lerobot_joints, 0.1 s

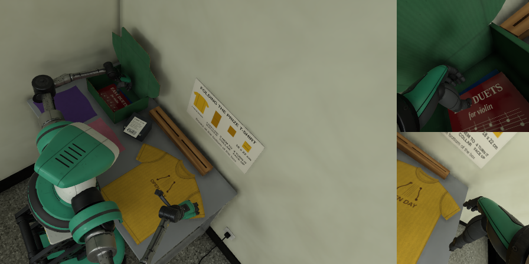R joints 53 112 -24 138 92 -58 38, 423 -301 164, 0 0 -100, 100 8 0, 96, tips 15 -12 123, 21 106 124, 4 106 125, -13 107 122, -28 104 102. L joints 73 91 -60 94 83 -61 15, 511 522 49, -14 -2 -99, -97 -17 14, 48, tips 15 -16 124, 21 -78 125, 4 -78 126, -13 -79 122, -28 -81 109. Torso joints 154. Base. Camera 14 -598 1534, 42 38 -82, 84 -51 19
{"right_j1.pos": 53.2, "right_j2.pos": 111.9, "right_j3.pos": -23.6, "right_j4.pos": 138.0, "right_j5.pos": 92.4, "right_j6.pos": -57.9, "right_j7.pos": 37.8, "right_grip.pos": 100, "right_thumb_x.pos": 15.0, "right_thumb_y.pos": -12.0, "right_thumb_z.pos": 123.1, "right_index_x.pos": 21.1, "right_index_y.pos": 105.7, "right_index_z.pos": 124.2, "right_middle_x.pos": 4.0, "right_middle_y.pos": 106.3, "right_middle_z.pos": 125.3, "right_ring_x.pos": -12.5, "right_ring_y.pos": 106.7, "right_ring_z.pos": 121.6, "right_little_x.pos": -28.1, "right_little_y.pos": 104.4, "right_little_z.pos": 102.2, "left_j1.pos": 73.3, "left_j2.pos": 91.0, "left_j3.pos": -60.2, "left_j4.pos": 94.5, "left_j5.pos": 82.7, "left_j6.pos": -61.2, "left_j7.pos": 15.5, "left_grip.pos": 50, "left_thumb_x.pos": 14.8, "left_thumb_y.pos": -15.6, "left_thumb_z.pos": 124.1, "left_index_x.pos": 21.0, "left_index_y.pos": -78.3, "left_index_z.pos": 125.3, "left_middle_x.pos": 4.0, "left_middle_y.pos": -78.5, "left_middle_z.pos": 125.5, "left_ring_x.pos": -12.6, "left_ring_y.pos": -78.8, "left_ring_z.pos": 122.1, "left_little_x.pos": -27.5, "left_little_y.pos": -81.2, "left_little_z.pos": 109.0, "t1.pos": 154.0, "forward.pos": 0.0, "left.pos": 0.0, "turn_left.pos": 0.0}

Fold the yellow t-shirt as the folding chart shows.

{"right_j1.pos": 53.2, "right_j2.pos": 111.9, "right_j3.pos": -23.6, "right_j4.pos": 138.0, "right_j5.pos": 92.4, "right_j6.pos": -57.9, "right_j7.pos": 37.8, "right_grip.pos": 100, "right_thumb_x.pos": 14.9, "right_thumb_y.pos": -12.0, "right_thumb_z.pos": 123.1, "right_index_x.pos": 21.1, "right_index_y.pos": 105.6, "right_index_z.pos": 124.3, "right_middle_x.pos": 3.9, "right_middle_y.pos": 106.3, "right_middle_z.pos": 125.3, "right_ring_x.pos": -12.6, "right_ring_y.pos": 106.7, "right_ring_z.pos": 121.6, "right_little_x.pos": -28.1, "right_little_y.pos": 104.3, "right_little_z.pos": 102.2, "left_j1.pos": 73.4, "left_j2.pos": 90.8, "left_j3.pos": -60.1, "left_j4.pos": 94.3, "left_j5.pos": 82.7, "left_j6.pos": -61.6, "left_j7.pos": 15.4, "left_grip.pos": 49, "left_thumb_x.pos": 15.5, "left_thumb_y.pos": -16.1, "left_thumb_z.pos": 124.0, "left_index_x.pos": 21.0, "left_index_y.pos": -77.5, "left_index_z.pos": 125.3, "left_middle_x.pos": 4.1, "left_middle_y.pos": -77.7, "left_middle_z.pos": 125.5, "left_ring_x.pos": -12.6, "left_ring_y.pos": -78.0, "left_ring_z.pos": 122.1, "left_little_x.pos": -27.8, "left_little_y.pos": -81.6, "left_little_z.pos": 109.0, "t1.pos": 154.0, "forward.pos": 0.0, "left.pos": 0.0, "turn_left.pos": 0.0}
